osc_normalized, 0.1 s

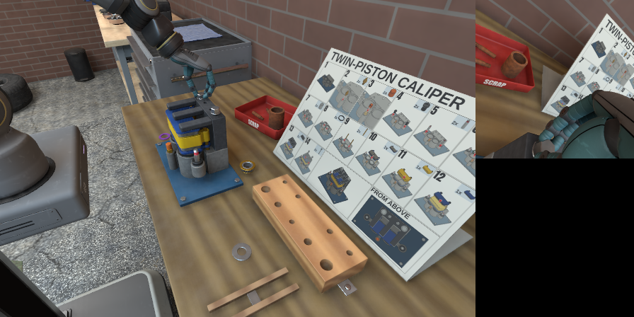R 487 52 175, -1 2 -100, 88 -48 -2, 10, tips 13 28 104, 20 49 106, 5 51 106. Base. Camera 306 -562 457, 32 72 -62, 90 -43 -3

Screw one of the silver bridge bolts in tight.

[0.000, 0.000, 0.000, 0.001, 0.000, -0.329, 1.00, 0.000, 0.000, 0.000, 0.000, 0.000, 0.000, 0.000, 0.000, 0.000, 0.000, 0.000, 0.000]
